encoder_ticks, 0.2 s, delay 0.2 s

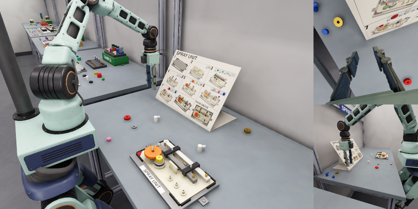R joints -53 46 -41 87 32 60 8, 530 239 92, -1 -2 -100, -7 -100 2, 43. Torso joints 379. Base. Camera -28 -667 525, 48 74 -47, 83 -55 -1
1447,2575,1578,3035,2415,2732,2135,43,379,0,0,2048

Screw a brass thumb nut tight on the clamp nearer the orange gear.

1519,2644,1691,2851,2351,2780,1797,43,379,0,0,2048
